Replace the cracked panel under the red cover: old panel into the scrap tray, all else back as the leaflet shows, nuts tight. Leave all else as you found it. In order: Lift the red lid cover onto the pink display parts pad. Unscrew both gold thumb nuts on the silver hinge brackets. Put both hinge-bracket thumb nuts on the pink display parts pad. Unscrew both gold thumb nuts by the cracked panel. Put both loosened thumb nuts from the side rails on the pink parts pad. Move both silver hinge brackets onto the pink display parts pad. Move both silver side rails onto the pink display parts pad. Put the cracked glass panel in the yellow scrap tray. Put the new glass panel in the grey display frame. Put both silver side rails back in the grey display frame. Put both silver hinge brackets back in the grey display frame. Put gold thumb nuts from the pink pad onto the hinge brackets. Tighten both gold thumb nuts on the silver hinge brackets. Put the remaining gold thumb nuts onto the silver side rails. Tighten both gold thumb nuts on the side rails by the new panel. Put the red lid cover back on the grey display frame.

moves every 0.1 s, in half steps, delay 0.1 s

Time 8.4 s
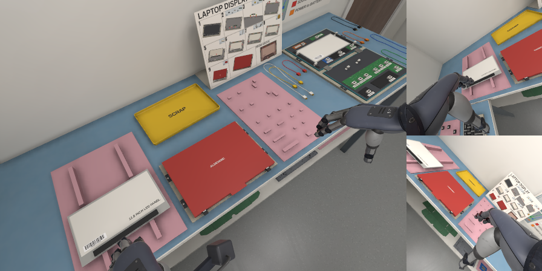C554 R581613325500600500426500567096t515488623i521606624m504606625r487607622l472604602e671536287 L474615261500600500574500433096t515512623i521394624m504394625r487393622l472396602e476603174

hold
R500494500 L500494500
R500480500e500482500 L500480500e500482500
R500464500e500464500 L500464500e500464500
R500452500e500456500 L502452498e500454500
R500448498e502458498 L500450498e500454502
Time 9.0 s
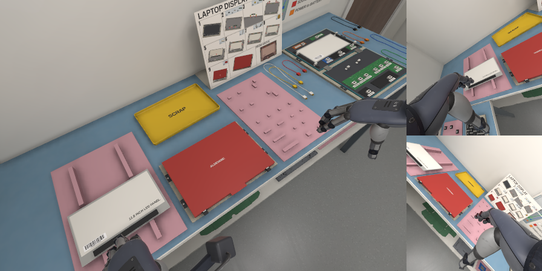C554 R581607325500600500426500567096t515488623i521606624m504606625r487607622l472604602e672533287 L474610261500600500574500433096t515512623i521394624m504394625r487393622l472396602e476599174

R500454500e502460498 L500454500e500456502
R502462500e500462500 L500462500e500462500
R500472500e498460502 L500470500e500466498
R500484500e496470504 L500484500e500478496
L500496500
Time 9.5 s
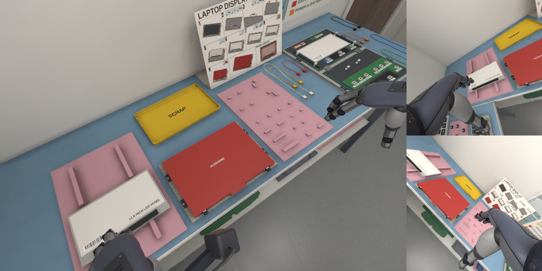C554 R581596325500600500426500567096t515488623i521606624m504606625r487607622l472604602e672522286 L474599261500600500574500433096t515512623i521394624m504394625r487393622l472396602e476587174

hold
hold
hold
hold
B504500492
B511500477
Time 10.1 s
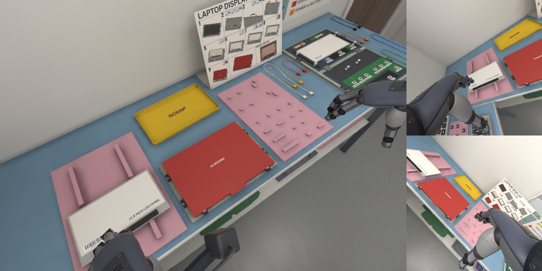C554 R581596325500600500426500567096t515488623i521606624m504606625r487607622l472604602e671520287 L474599261500600500574500433096t515512623i521394624m504394625r487393622l472396602e476586174

R500502502 L500502504 B519499459
R500504506 B525499446
L500502508 B528498440
R502500502 B528498440
B525499448
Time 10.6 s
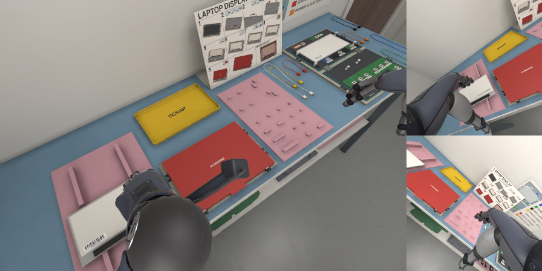C554 R596596335500600500438500578096t515488623i521606624m504606625r487607622l472604602e679520283 L480599289500600500563500422096t515512623i521394624m504394625r487393622l472396602e468586202

B519499462
B510500478
R498498496 L500498494 B506500494
L500496492 B514500504
B529500507
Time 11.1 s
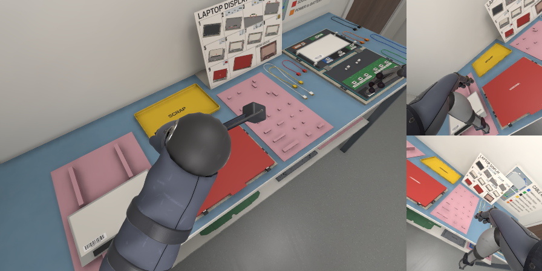C554 R608596342500600500448500585096t515488623i521606624m504606625r487607622l472604602e685520280 L487599311500600500553500415096t515512623i521394624m504394625r487393622l472396602e465586226

R492504508 B543500510
B552500513
B556501514
B555501514
B550501512
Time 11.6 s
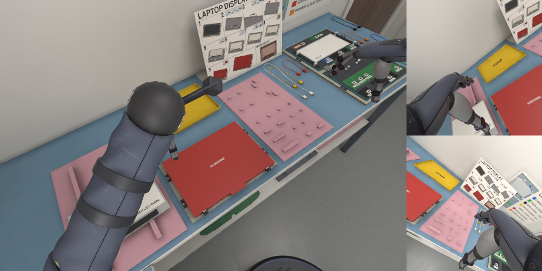C554 R589596362500600500444500583096t515488623i521606624m504606625r487607622l472604602e669520303 L470599326500600500556500417096t515512623i521394624m504394625r487393622l472396602e452586240

B541500509
B528500505
B513500503
hold
hold
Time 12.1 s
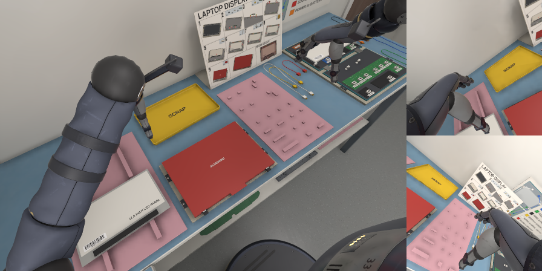C554 R574597378500600499442501581096t515488623i521606624m504606625r487607622l472604602e655520321 L456600339501600499558499419096t515512623i521394624m504394625r487393622l472396602e440586252

hold
hold
hold
hold
hold
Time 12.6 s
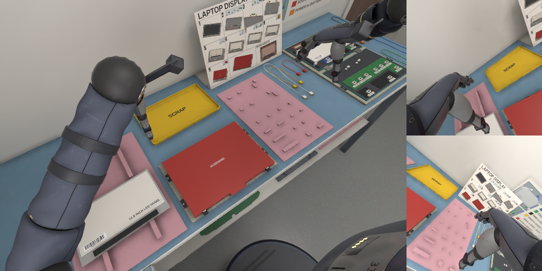C554 R575596377500600500442500581096t515488623i521606624m504606625r487607622l472604602e655520321 L457599338500600500558500419096t515512623i521394624m504394625r487393622l472396602e440586251

hold
hold
hold
R502500502500502500500
R508498502498506504500
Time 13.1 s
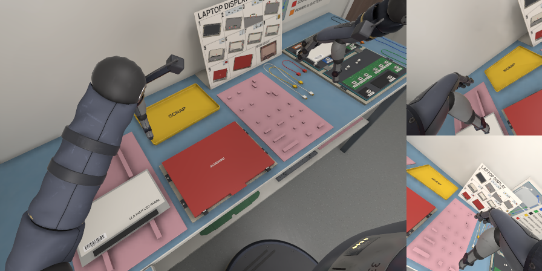C554 R575596377500600500442500581096t515488623i521606624m504606625r487607622l472604602e656520321 L457599338500600500558500419096t515512623i521394624m504394625r487393622l472396602e440586251

R516498505494514508500e520516497
R522500509489522513500e530528499
R529502513485530517500e538536498
R533506515483536521500e544544496
R535510512479540525500e546554498
